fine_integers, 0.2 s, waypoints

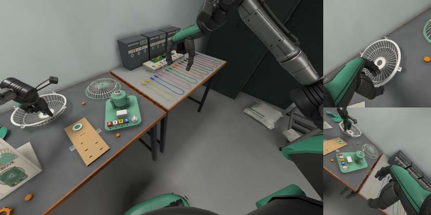R 501 -221 328, 1 0 -100, 82 58 0, 62, tips 15 8 125, 24 85 126, 7 86 126, -10 40 66, -21 39 59. L 650 387 80, -1 0 -100, -74 -67 1, 35, tips 15 -22 124, 23 -72 125, 6 -72 125, -10 -40 66, -22 -39 59. Base. Camera 120 -25 530, 65 -23 -72, -30 -95 3
50054,-22130,32765,14418,27853,26,6237,1515,791,12474,2381,8501,12572,662,8556,12568,-955,4022,6613,-2131,3908,5931,65046,38673,8019,28679,-12751,-88,3465,1475,-2205,12447,2333,-7175,12522,646,-7166,12530,-983,-4048,6620,-2152,-3927,5937,0,0,0

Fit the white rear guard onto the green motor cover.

50047,-22153,32762,14418,27851,28,6223,1499,777,12448,2427,8577,12558,659,8573,12571,-960,4068,6593,-2113,3948,5891,64983,38612,6566,28678,-12725,-111,3414,1543,-2273,12466,2333,-7205,12546,646,-7133,12569,-986,-4053,6635,-2150,-3930,5943,-4,-9,-3
